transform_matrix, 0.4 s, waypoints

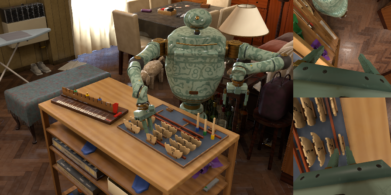R 689 -244 81, 18 23 -96, 77 -64 0, 22. L 372 234 95, 0 0 -100, 0 100 0, 110. Base. Camera 2096 -94 1016, -88 -10 -47, -11 99 -1
right matrix: 0.615 0.767 0.184 0.689 0.733 -0.642 0.227 -0.244 0.293 -0.005 -0.956 0.081; gripper: 0.022
left matrix: -1.000 0.000 0.000 0.372 0.000 1.000 0.000 0.234 0.000 0.000 -1.000 0.095; gripper: 0.110
base: 0.000 0.000 0.000

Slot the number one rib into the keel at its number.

right matrix: 0.614 0.767 0.187 0.688 0.732 -0.642 0.226 -0.245 0.293 -0.002 -0.956 0.075
